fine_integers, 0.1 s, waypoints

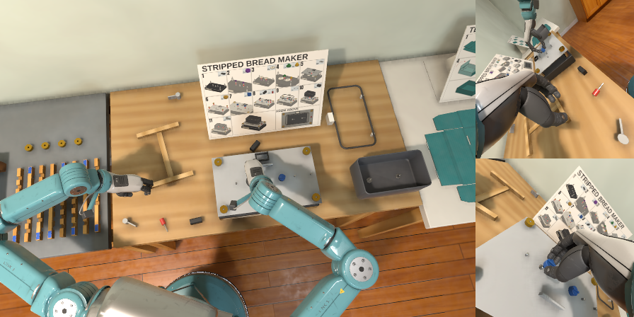R 557 -90 129, 1 0 -100, 93 37 0, 13, tips 16 33 124, 24 62 126, 7 60 125. L 420 243 143, 0 0 -100, -49 87 0, 35, tips 15 -22 124, 24 -72 125, 6 -72 125. Base. Camera 268 -124 1195, 31 8 -95, 26 -97 0
55663,-9044,12892,17557,25954,-4,1348,1560,3268,12396,2355,6187,12557,663,6047,12467,41995,24254,14281,7948,-30381,9,3466,1490,-2187,12430,2368,-7151,12506,633,-7154,12514,0,0,0

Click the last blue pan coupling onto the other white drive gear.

55488,-8959,12637,17513,26108,42,33,1745,5187,11730,2197,5167,12149,531,5204,12045,42000,24242,14262,7727,-30397,40,3477,1551,-2142,12429,2539,-7107,12627,679,-7160,12512,-13,-15,-4
